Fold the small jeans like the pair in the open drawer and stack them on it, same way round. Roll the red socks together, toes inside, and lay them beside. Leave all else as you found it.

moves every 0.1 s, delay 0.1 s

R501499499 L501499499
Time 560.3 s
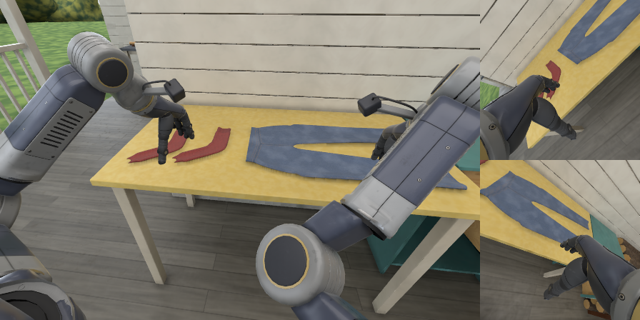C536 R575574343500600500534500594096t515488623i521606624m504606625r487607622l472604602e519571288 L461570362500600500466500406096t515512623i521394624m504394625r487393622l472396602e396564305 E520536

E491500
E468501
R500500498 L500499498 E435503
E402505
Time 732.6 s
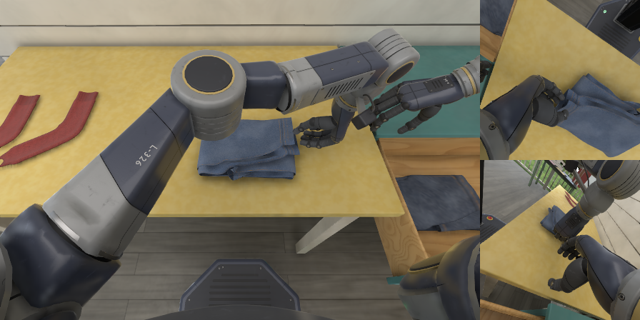C558 R588602336482598501402482504060t515509624i521584625m504584625r487584622l472587609e621572265 L538609336428565524438424521023t515472625i521435625m504434625r488433622l473431609e488552306 E500558

R499499499 L497485501498497492500r500499500
L497484499498496492500t500502500i500498500m500498500r500498500l500498500
L497482498498496492500
L497481499498497492500t500502500i500498500m500498500r500498500l500498500e485490507
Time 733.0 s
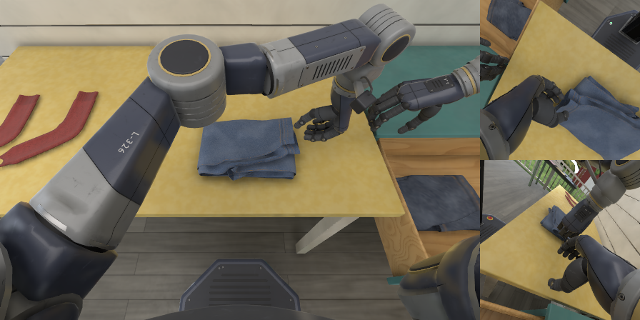C558 R588601336482598501402482504060t515509624i521584625m504584625r487584622l472587609e621572264 L538603336435574518429433519027t515474625i521433625m504432625r487432622l473430609e482549309 E500558

L496479500498497493500e486489505
L495479500498497493500e486491505
L496487499499498495500e493495504
hold
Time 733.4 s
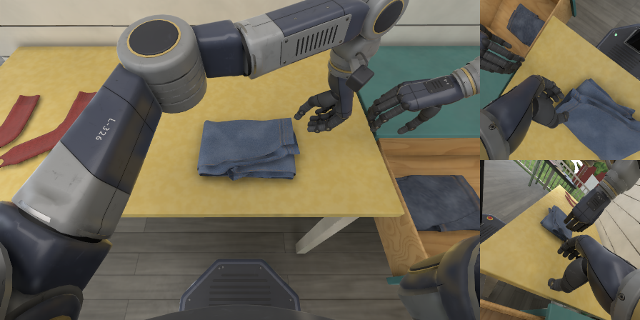C558 R588602336482598501402482504060t515509624i521584625m504584625r487584622l472587609e621572264 L537595336443581513421441517030t515475625i521431625m504431625r487430622l473428609e474545313 E500558

hold
L499499499
hold
hold
R498499499 L498500499
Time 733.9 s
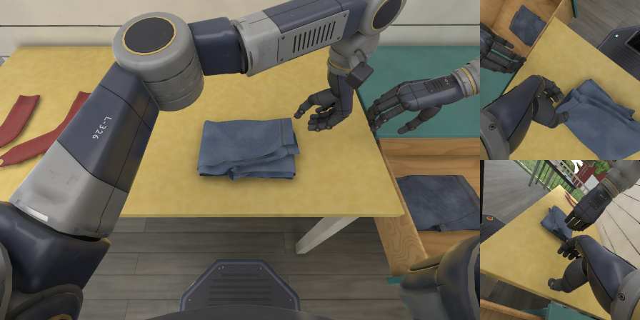C558 R588602336482598501402482504060t515509624i521584625m504584625r487584622l472587609e621572264 L537595336443581513421442517030t515475625i521431625m504431625r487430622l473428609e473544313 E500558

R497499499 L498500499
hold
L498499499
hold
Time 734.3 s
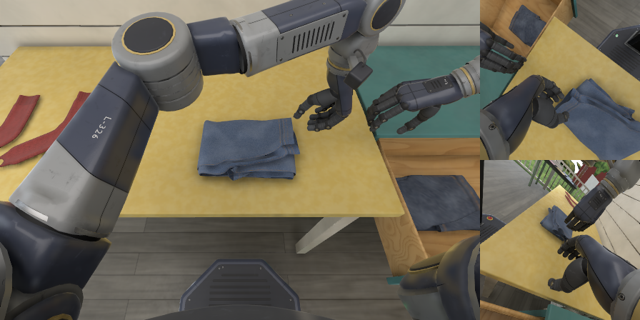C558 R587602336482598501402482504060t515509624i521584625m504584625r487584622l472587609e621572264 L536595336443581513421442517030t515475625i521431625m504431625r487430622l473428609e473544313 E500558

hold
R498499499 L495498499500499499500t500501500i500499500
R497499499r500501500 L490497499499499497500t500502500i500498500m500499500r500499500l500499500
R494500499 L483496499499498495500
R493500499500499501500t500499500i500501500m500501500r500501500 L478495500499497494500t500503500i500498500m500497500r500497500l500497500
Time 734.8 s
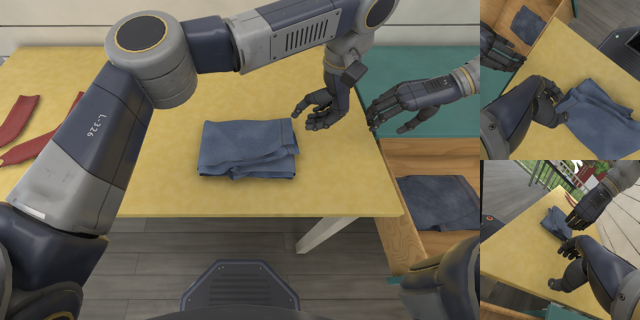C558 R587602336482598501402482504060t515509624i521584625m504584625r487585622l472587609e621572264 L534595336445582512419443517031t515476625i521430625m504430625r487430622l473428609e469544314 E500558

R491500499 L474494500499497493500
R490501499500499501500t500499500i500501500r500501500l501501500 L470494500499497491500t500503500i500497500m500496500r500496500l500496500e455500507
R488501499500499501500t500499500i500501500 L464495501499496489500e446500504
R486501499500500502500t500498500i500501500m500501500r500502500l500501500 L460495501498495488500t500503500i500496500m500497500r500497500l500497500
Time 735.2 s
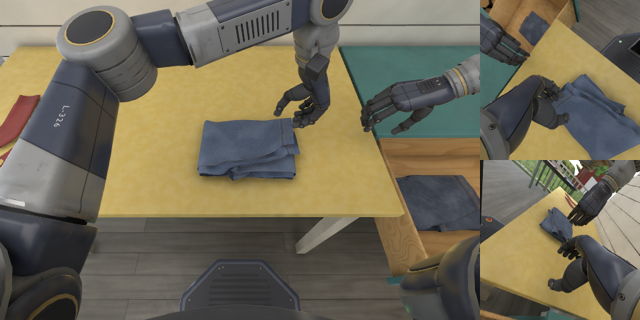C558 R583603336481598500402481502062t515509624i521585625m504585625r487586622l472588609e620574265 L522593337456589508412455513038t515479625i521427625m504426625r487426622l473424609e445544318 E500558

R485501499500500502500i500501500r500501500 L459495500498495488500t500503500m500498500
R485501499500499502500i500501500m501502500r500501500l500501500 L460496500498496488500t500503500i500497500m500497500r500497500l500497500
R484501499i500501500 L460498500498496488500t501503500i500497500m500497500r500497500l500497500e446517487
R483501499501499502500t500499500i500501500m500501500r500501500 L460499500498495488500t501503500i500497500m500497500r500497500l500497500e449517483
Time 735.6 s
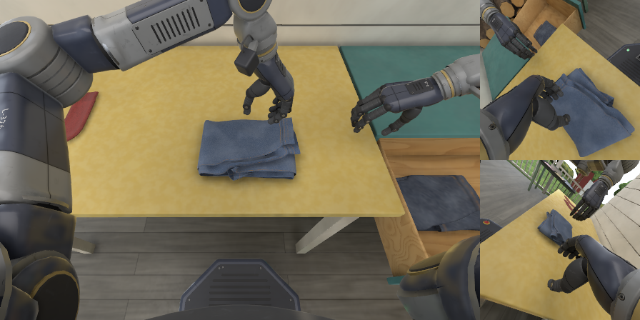C558 R578603336478598500402478502064t515507624i521586625m504586625r487587622l472589609e620576266 L508591337471595504405470509044t514482625i521424625m504424625r487423622l473421609e427548316 E500558

R483501499 L461499500498496488500t500504500i500497500m500497500r500497500l500497500e453520480
R483501499500499501500 L462500500498497489500t500504500i500497500m500497500r500497500l500497500e457522477
R482501499500500501500 L462503501499498490500r500497500e463521476
R481501499e498504505 L462505500500499490500t500503500i500497500m500497500r500497500l500497500
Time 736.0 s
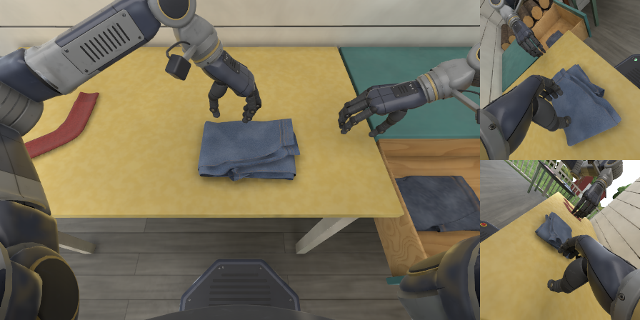C558 R571604336476597500403476500066t515507624i521587625m504587625r487588622l473589609e619578267 L492592337489599500401489503051t515486625i521420625m504420625r487419622l473417609e405557307 E500558

R481500499500500501500e498501504 L463506500500499490500
R480500499e497502505 L463508500499499490500t500503500i500496500m500497500r500497500l500497500
R479501499500500501500e497504505 L464511500499499491500
R479501499500500501500e497504505 L465512500500499491500t500503500i500497500m500497500r500497500l500498500
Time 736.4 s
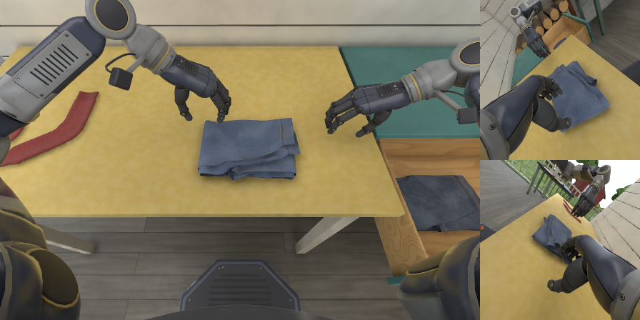C558 R561605336475597500403475501066t515506624i521587625m504587625r487588622l473589609e618580269 L474595338506600500400506501059t515490625i521416625m504416625r487416622l473413609e389570291 E500558

R481500500e497503505 L469512500500500491500
R483500500500500501500e497503505 L473511499500500492500t500503500i500498500m500498500r500498500l500499500
R485500499e497503505 L478509499500499494500i500499500l500499500
R488500499500500501500e498502503 L482508500500499496500i500499500m500499500r500499500
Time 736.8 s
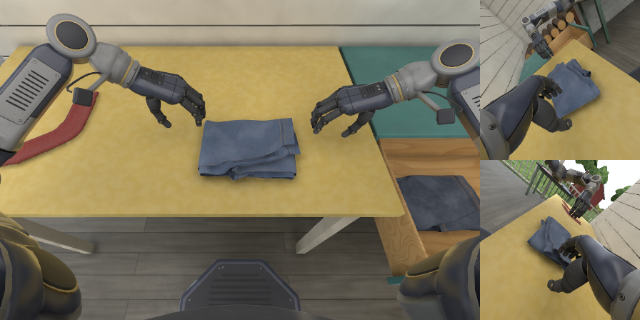C558 R554605336474597500403474501066t515506624i521587625m504587625r487588622l473589609e617581270 L463599338518598500402518501063t515492625i521414625m504414625r487413622l473411609e386578283 E500558

R492500499 L487506500499500497500m500499500
R494500499 L491504499499500497500
L495502499
R499499499
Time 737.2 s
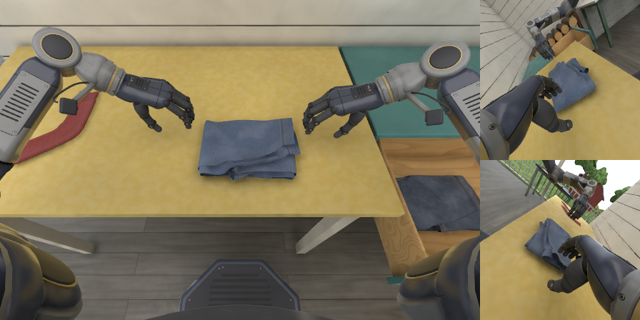C558 R550605336473596499404473500066t515506624i521587625m504587625r487588622l473589609e617581271 L457602338524597500403524500066t515494625i521413625m504413625r487413622l473411609e384583278 E500558

hold
hold
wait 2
R501500499
L501500499
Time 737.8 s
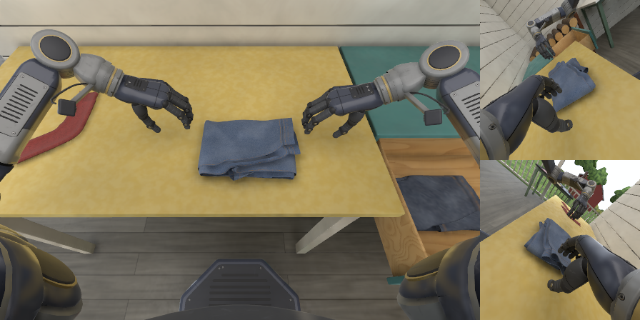C558 R550605336473596500404473501066t515506624i521587625m504587625r487588622l473589609e617581271 L457602338524597499403524500066t515494625i521413625m504413625r487413622l473411609e384583278 E500558

hold
hold
hold
R498500500 L502500499
R495500500 L505500499i500501500
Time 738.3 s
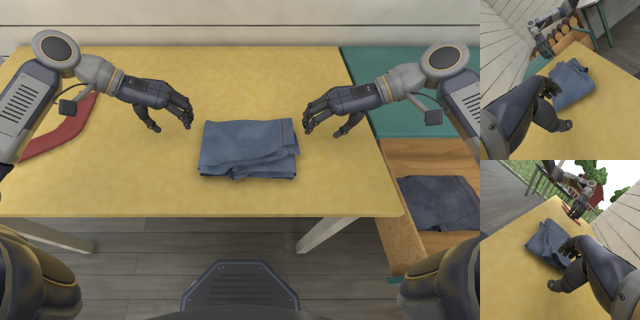C558 R550605336473596500404473501066t515506624i521587625m504587625r487588622l473589609e617582271 L457603338524597500403524499066t515494625i521413625m504413625r487413622l473411609e384583278 E500558

R492500499 L508501498501500501500t500499500m500501500
R490499499t500502500i500499500r500499500l499500500 L510502498t500501500m500501500r500501500l500501500
R488499500501500500500t500501500m500499500l499501500 L512503497500500501500t500494500i500503500m500502500
R486500500t500501500r500498500l500500499 L514503497t500498500i500502500r500502500l500501500
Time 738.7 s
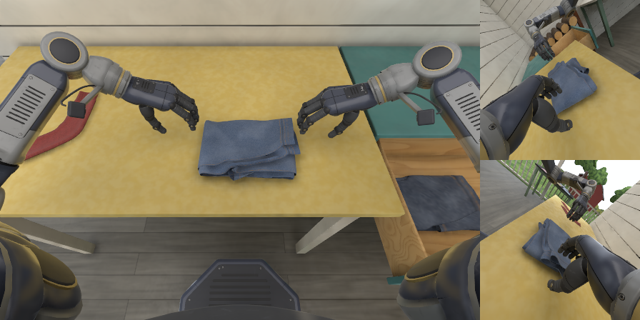C558 R546605337473596500404473501065t515507624i521586625m504587625r487587622l472588610e616582273 L461603338523597500403523500065t515494625i521414625m504414625r487413622l473413610e385583279 E500558

R484501500500500499500t500501500i500499500e497498508 L516504497500500501500t501491500i500505500m500503500l499499499
R482501500l500499500e497496510 L518505497501500502500t500500499i500501500m500502500r500502500
R482501500t500506500i500497500m500498500 L518505497t500495500i500503500m500502500l499498499
R484502500t500502500i500498500r500499500l500498500 L516505498500500501500t500502500i500499500r500502500l499498499
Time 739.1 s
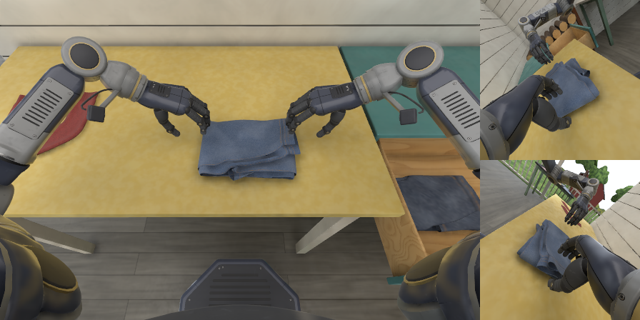C558 R539606337474597500403474500063t515508624i521585625m504586625r487586622l472588609e615581276 L468606337521598500402521500056t515488624i521418625m504416625r487415622l473416611e387584282 E500558

R486502500501500499500t500508500i500496500m500498500l500499500 L515505497500501501500l499498499
R487502500t500500501i500499500m501500500r500498500l500499500 L513505497500501502500t500501500i500501500m500501500r500502500l499499498
R489502500t500499500m500499500 L511506498500500502500i500501500l500500499e503497506
R491502499500500500500t500498500m500498500r500498500l500498500 L509506498r500502500l499496498
